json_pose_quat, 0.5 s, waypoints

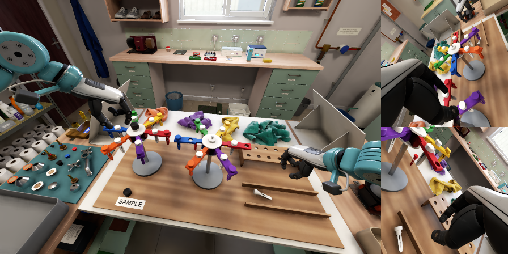R 434 -276 217, 5 -2 -100, 92 39 4, 9, tips 15 29 124, 16 63 125, 6 44 74. L 421 267 370, 1 0 -100, -54 84 0, 18, tips 15 -24 124, 15 -70 125, 6 -43 74. Base. Head 8 41. Camera 132 12 632, 75 10 -65, 14 -99 0
{"right": {"position": [0.434, -0.276, 0.217], "rotation": [0.025, 0.552, 0.833, 0.007], "gripper": 0.009, "thumb": [0.015, 0.029, 0.124], "index": [0.016, 0.063, 0.125], "middle": [0.006, 0.044, 0.074]}, "left": {"position": [0.421, 0.267, 0.370], "rotation": [0.003, -0.282, 0.959, 0.000], "gripper": 0.018, "thumb": [0.015, -0.024, 0.124], "index": [0.015, -0.070, 0.125], "middle": [0.006, -0.043, 0.074]}, "base": [0.000, 0.000, 0.000], "head": [0.139, 0.712]}

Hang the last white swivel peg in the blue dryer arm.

{"right": {"position": [0.434, -0.260, 0.075], "rotation": [0.046, 0.776, 0.628, 0.033], "gripper": 0.011, "thumb": [0.015, 0.028, 0.124], "index": [0.016, 0.065, 0.125]}, "left": {"position": [0.421, 0.268, 0.370], "middle": [0.006, -0.044, 0.074]}}
